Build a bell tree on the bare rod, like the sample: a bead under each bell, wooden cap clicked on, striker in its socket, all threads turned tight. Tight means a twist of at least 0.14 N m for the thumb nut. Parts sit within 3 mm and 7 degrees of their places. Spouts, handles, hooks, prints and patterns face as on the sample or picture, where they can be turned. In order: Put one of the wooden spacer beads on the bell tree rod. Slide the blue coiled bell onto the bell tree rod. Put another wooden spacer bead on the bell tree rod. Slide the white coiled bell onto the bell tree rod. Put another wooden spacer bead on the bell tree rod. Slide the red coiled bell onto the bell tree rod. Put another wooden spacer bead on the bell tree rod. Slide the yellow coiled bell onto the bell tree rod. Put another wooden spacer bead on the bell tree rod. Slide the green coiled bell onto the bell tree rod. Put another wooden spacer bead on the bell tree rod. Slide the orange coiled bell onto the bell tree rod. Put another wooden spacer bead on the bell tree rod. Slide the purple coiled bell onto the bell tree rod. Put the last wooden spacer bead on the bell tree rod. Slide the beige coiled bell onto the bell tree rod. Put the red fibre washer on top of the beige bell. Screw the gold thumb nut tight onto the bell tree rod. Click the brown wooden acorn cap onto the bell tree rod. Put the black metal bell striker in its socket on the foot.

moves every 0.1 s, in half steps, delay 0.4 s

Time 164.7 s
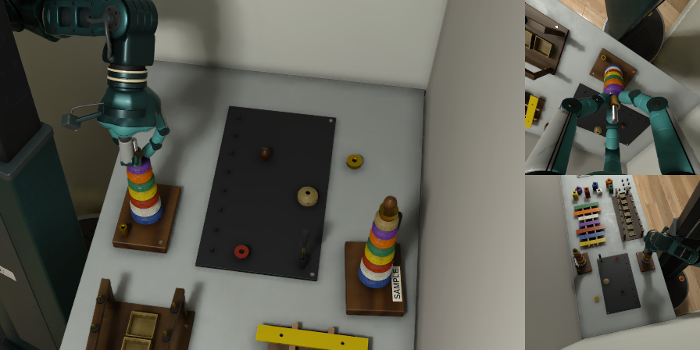C554 R451781468500600500513500599016t500486653i517510652m486508652e402745520

R500498500t500497500
R500486500t500493500i504502500m494504500
R500472500t500488500i509505500m489506500
R502458501500498500500t500489500i509505500m489506500
R506450502i507504500
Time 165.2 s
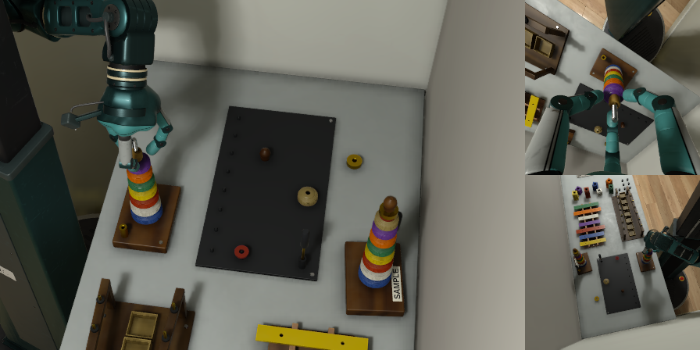C554 R451781468500600500513500599034t500475652i523513652m479512652e402745520

R519452501500496500500
R534462505500492500500
R552478506502490501500
R567496510502488501500
R583516512500484500500
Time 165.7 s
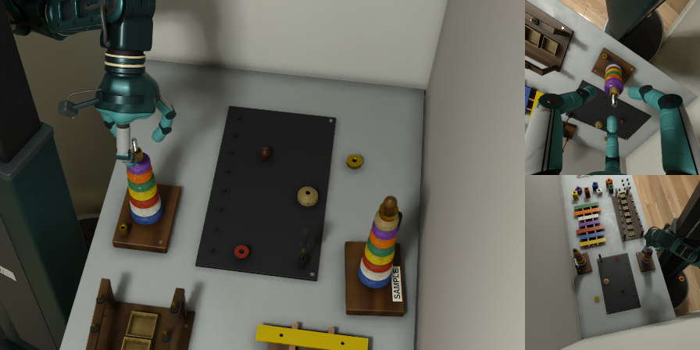C554 R452772468500600500512500599057t500463653i532518652m468518652e405745517

R594534514500482500500
R594550514500480500500
R589558514501478498500
R583566512501476498500
R581570512500476497500
